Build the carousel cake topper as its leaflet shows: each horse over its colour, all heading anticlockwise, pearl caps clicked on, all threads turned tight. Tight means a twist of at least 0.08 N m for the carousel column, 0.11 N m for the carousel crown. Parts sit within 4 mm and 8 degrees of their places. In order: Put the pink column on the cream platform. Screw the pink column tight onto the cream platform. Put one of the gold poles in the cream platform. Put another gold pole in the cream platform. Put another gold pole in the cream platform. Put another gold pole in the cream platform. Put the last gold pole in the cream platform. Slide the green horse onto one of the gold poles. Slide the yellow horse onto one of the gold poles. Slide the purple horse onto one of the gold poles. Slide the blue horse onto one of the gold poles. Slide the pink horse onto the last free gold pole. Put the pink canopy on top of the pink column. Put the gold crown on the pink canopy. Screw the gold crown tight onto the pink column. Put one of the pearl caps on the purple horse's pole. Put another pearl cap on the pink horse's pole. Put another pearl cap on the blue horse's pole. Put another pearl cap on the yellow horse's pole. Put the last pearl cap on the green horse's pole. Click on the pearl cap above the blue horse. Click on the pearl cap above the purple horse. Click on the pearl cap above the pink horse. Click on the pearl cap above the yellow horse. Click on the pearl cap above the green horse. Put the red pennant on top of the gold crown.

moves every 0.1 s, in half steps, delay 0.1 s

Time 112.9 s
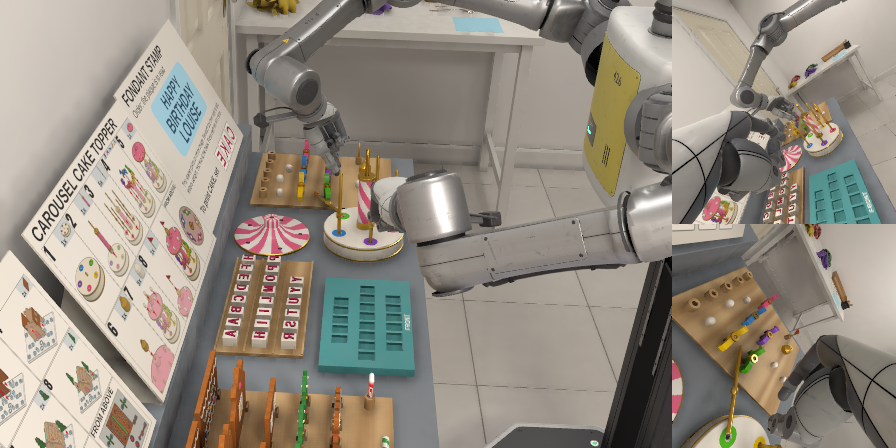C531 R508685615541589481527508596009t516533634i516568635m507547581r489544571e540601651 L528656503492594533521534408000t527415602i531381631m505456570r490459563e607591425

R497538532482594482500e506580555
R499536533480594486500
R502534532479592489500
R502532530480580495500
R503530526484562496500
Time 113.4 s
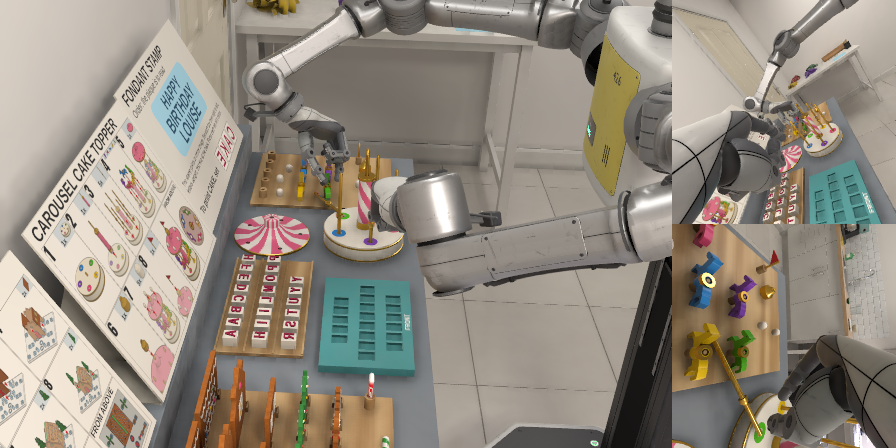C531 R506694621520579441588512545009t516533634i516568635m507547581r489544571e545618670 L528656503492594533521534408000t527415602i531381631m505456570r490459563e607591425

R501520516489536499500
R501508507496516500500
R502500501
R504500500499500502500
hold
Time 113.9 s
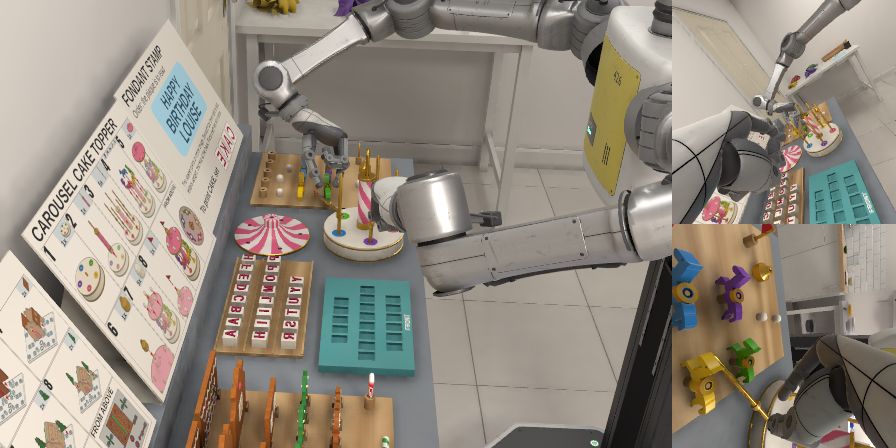C531 R505696623510576436595513529009t516533634i516568635m507547581r489544571e549621677 L528656503493594533521534408000t527415602i531381631m505456570r490459563e607591425

R504498502
Rt500501500
R502502501
R501506503
R503510504
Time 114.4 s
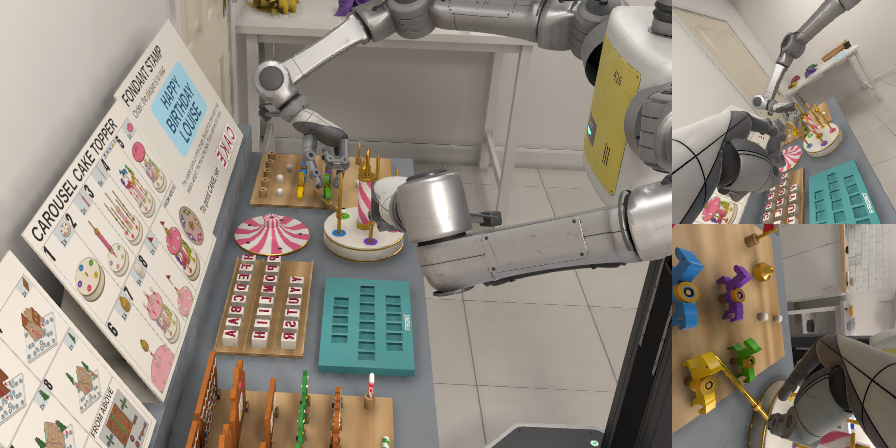C531 R505697623510576435595513529008t516533634i516568635m507547581r489544571e549622676 L528656503492594533521534408000t527415602i531381631m505456570r490459563e607591425

R503510504
R503510504
R502510505
R502510505
R503510504
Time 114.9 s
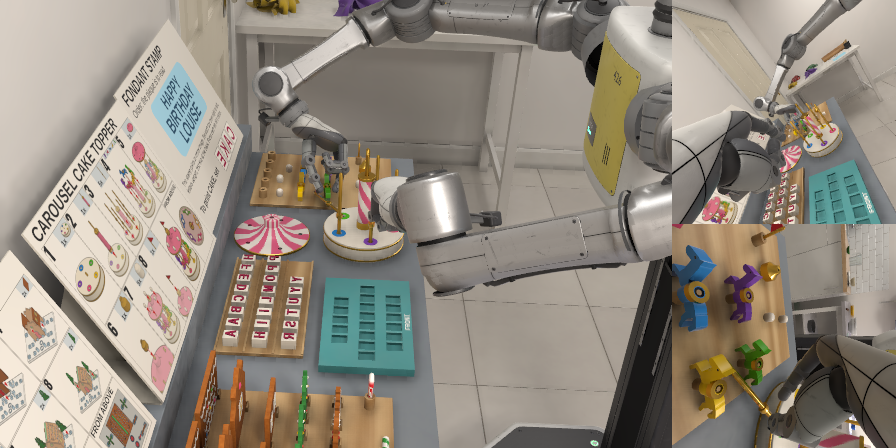C531 R505700624510576435595513529008t516533634i516568635m507547581r489544571e548624676 L528656503492594533521534408000t527415602i531381631m505456570r490459563e607591425

R503512504
R504512502
R504510502
R502510501
R502510501
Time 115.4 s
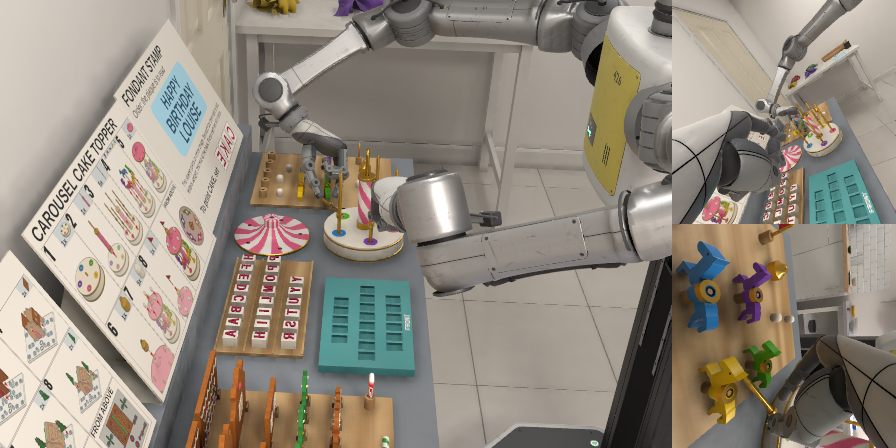C531 R505703624510576435595513529008t516533634i516568635m507547581r489544571e548626675 L528656503492594533521534408000t527415602i531381631m505456570r490459563e607591425

R502510501
R504510502
R504512502
R504512502
R503510504
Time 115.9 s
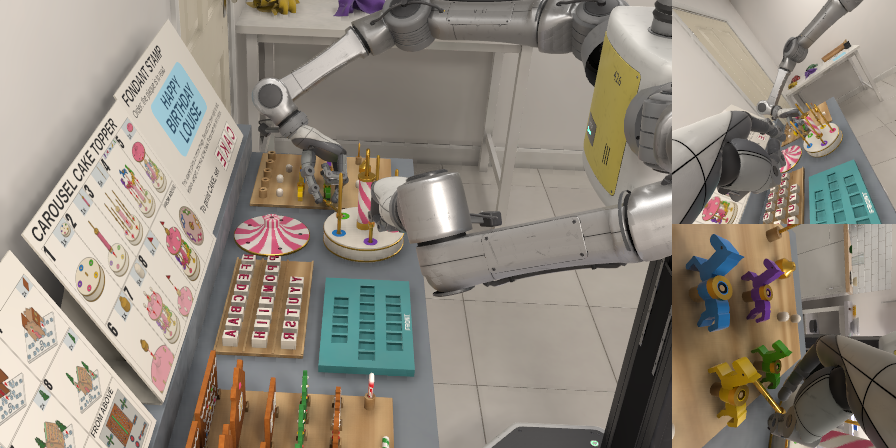C531 R505706624510576435595513530008t516533634i516568635m507547581r489544571e548628674 L528656503492594533521534408000t527415602i531381631m505456570r490459563e607591425

R503506504
hold
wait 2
Rt500504500i500498500
Rt501505500i501496500
Rt501505500
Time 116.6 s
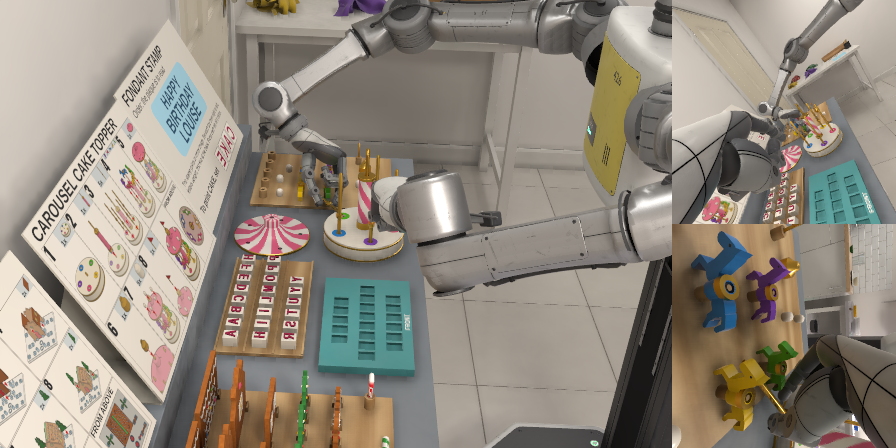C531 R505707624510576435595513529006t516535635i517567635m507547581r489544571e548629674 L528656503492594533521534408000t527415602i531381631m505456570r490459563e607591425

Rt501505500i501496500
Rt501505500i500496500
Rt501505500i500496500
Rt501505500i500496500
Rt500503499i500497499m500500499
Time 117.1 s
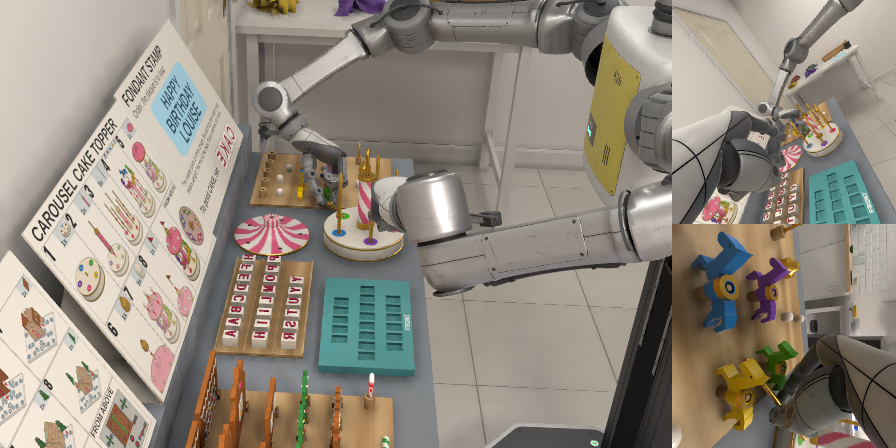C531 R505707624510576435595513529000t517542635i517562636m507547581r489544571e548629674 L528656503492594533521534408000t527415602i531381631m505456570r490459563e607591425

Rt500508497i501492497m500500497r500500498
Rt501513495i502487495m500500496r500500497
R502490501t501514495i502487495r500500497
R502474501t501514495i502486495m500500497r500500497
R504460502t501514495m500500497r500500497
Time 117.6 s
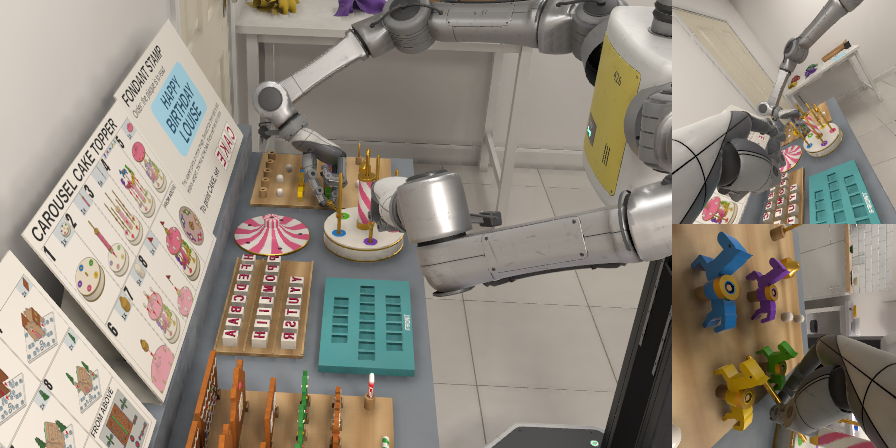C531 R505706624510576435595513529000t517543634i517561635m507547577r489544568e548627675 L528656503492594533521534408000t527415602i531381631m505456570r490459563e607591425

R504456502t501513495m500500497r500500497
R504464502t501514495m500500497r500500497
R502478501t501513495m500500497r500501497
Rt501513495m500500497r500501497
Rt501513495m500500497
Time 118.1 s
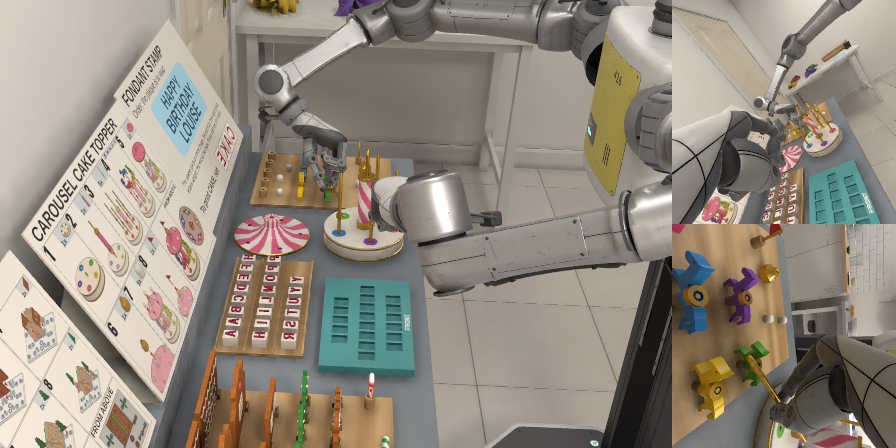C531 R505699624509576435595513529000t517543634i517560635m507548573r489544564e549623677 L528656503492594533521534408000t527415602i531381631m505456570r490459563e607591425

Rt501513495m500500497r500501498
R504488502t501513495m500500497
R504464502t501513495m500501498r500501499
R503444499504492502500t500513495r499501499e492460489 Le492500503
R504442493513474505500t500513496
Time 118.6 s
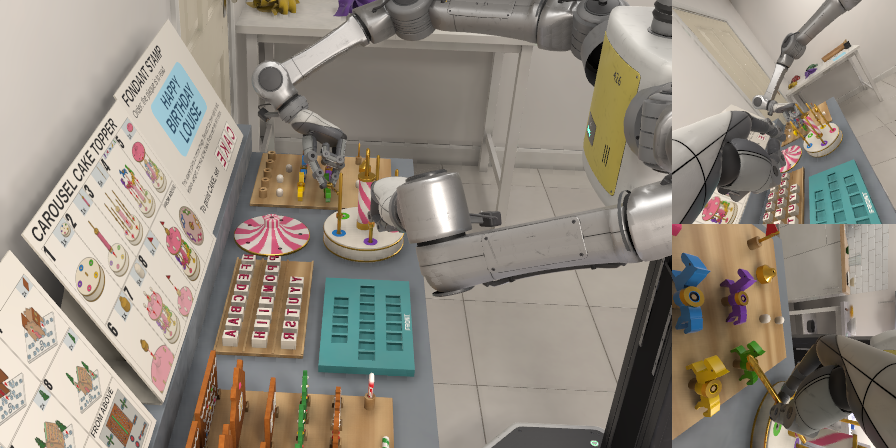C531 R505694624510576436595513530000t517543634i517560635m507548568r489546561e549619677 L528656503493594533521534408000t527415602i531381631m505456570r490459563e607591425

R504454484529454510500t500513496
R504468475540434518500t500513495
R506478470546422528500t500514495
R508484471546416537500t500514495
R512484472541414543500t500513495
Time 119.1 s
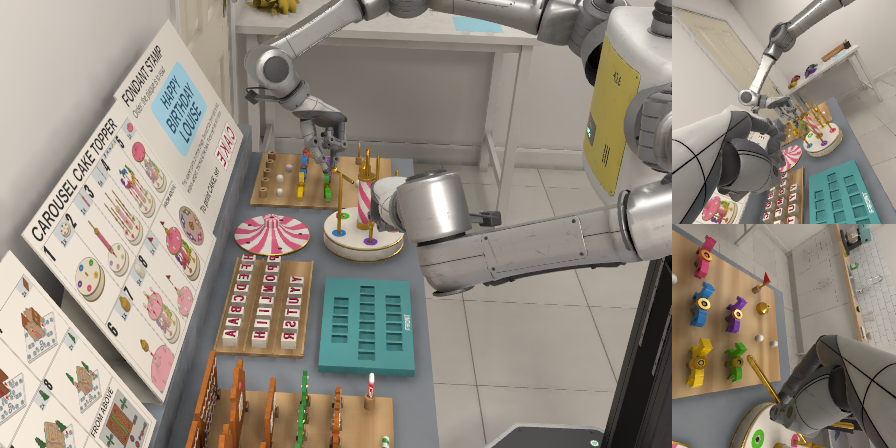C531 R506686620520593468566511574000t517543634i517560635m507549568r488546560e543600660 L528656503493594533521534408000t527415602i531381631m505456570r490459563e607591425

R514484476534414549500t500513495
R515486479525416553500t500513495e514412460
R515488483517416556500t500513495
R516490486507416557500t500513496
R517492488498416557500t500513496
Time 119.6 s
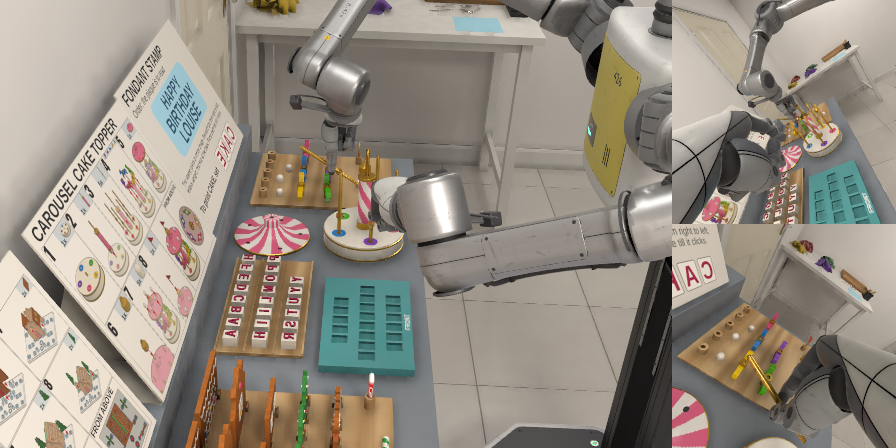C531 R507684615487599495493504600000t517543634i517560635m507549568r488546560e547579652 L528656503493594533521534408000t527415602i531381631m505456570r490459563e607591425

R515494492488416554500t500513496
R513496496480416553500t500514495
R513496497476426544500t500514495
R513498497479450528500t500514495
R507498499485470517500t500513495
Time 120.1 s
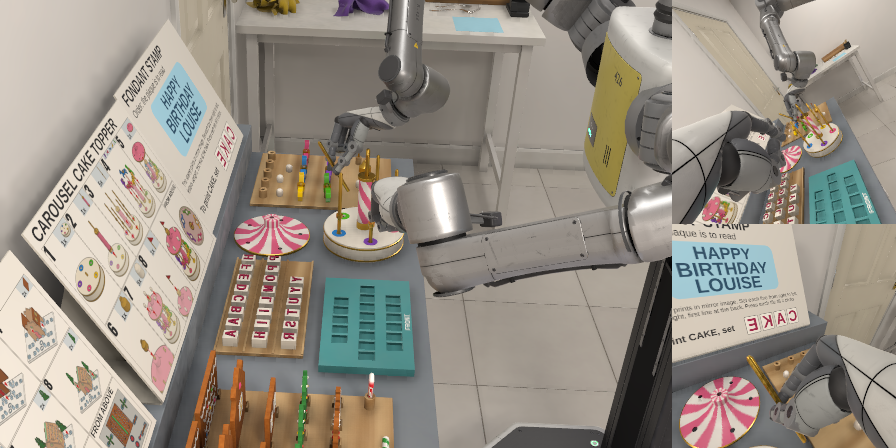C531 R509682612460583461430499571000t517543634i517560635m507549568r488546560e554575667 L528656503492594533521534408000t527415602i531381631m505456570r490459563e607591425

R504500500489480512500t500513495
R504498500490480511500t500513495
R505500503488480510500t500513495e518528554
R505500503488480510500t500513495e522538567
R506502496487478509500t500513495e539586605
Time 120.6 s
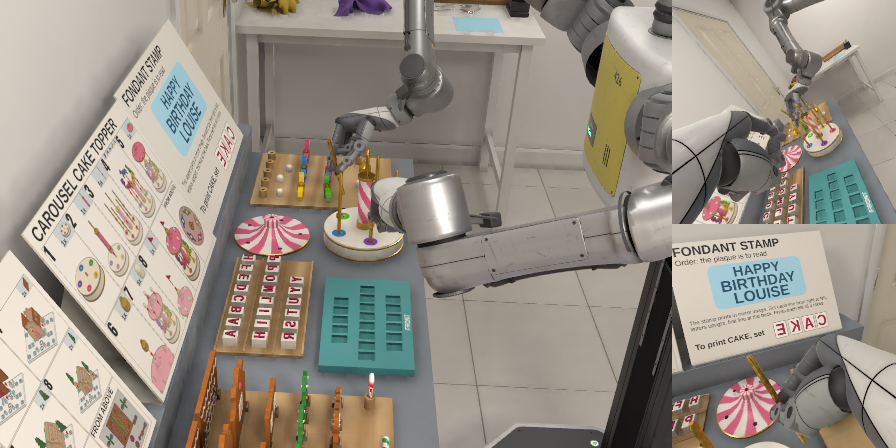C531 R510682610462575446417498556000t517543634i517560635m507549568r488546560e558581679 L528656503492594534521534408000t527415602i531381631m505456570r490459563e607591425

R505502496487478509500t500513496e566638644
R504498506484476510500t500513496e595668649
R500494513483476512500t500513496e600646621
R502494510481474511500t500514495e584612581
R503496504481472511500t500513495e568580552 Le492498503
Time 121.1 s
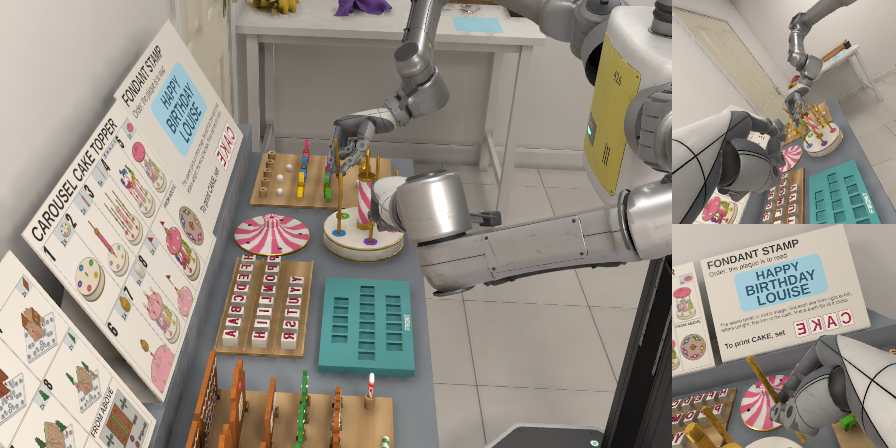C531 R511681609469565431408498539000t517543634i517560635m507549568r488546560e576613709 L528656503492594533521534408000t527415602i531381631m505456570r490459563e607591425

R503498499481472511500t500513495e555562537
R504498497480472508500t500513495e545552527
R508496493476466508500t500513495e534544517
R512494490474466507500t500513495e525536513
R510494494482478504500t500513495e512524504
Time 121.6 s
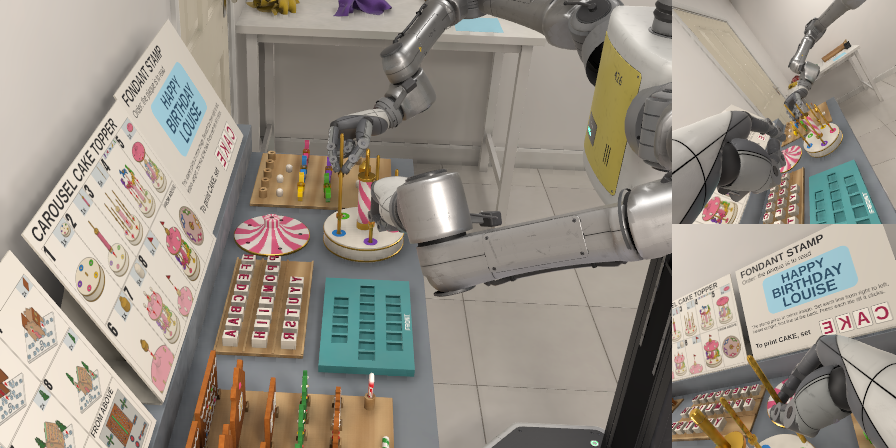C531 R512680607486551415401495513000t517543634i517560635m507549568r488546560e587625716 L528656503492594533521534408000t527415602i531381631m505456570r490459563e607591425

Rt500513496e504510502
Rt500513496
Rt499513496
R503500499500500500500t500513495
R503510499501502498500t499513495
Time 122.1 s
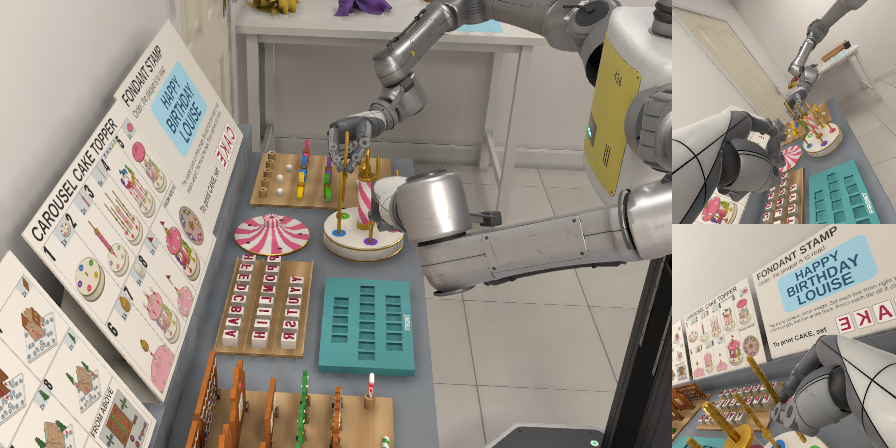C531 R513679607491546412400495507000t517543634i517560635m507549568r488546560e587626716 L528656503492594533521534408000t527415602i531381631m505456570r490459563e607591425

R503518499504502497500t499513495e496518495
R502520501504502497500t499513495
R500518500501502498500t499513495
R503520499501502498500t499513495
R503522499t499513495
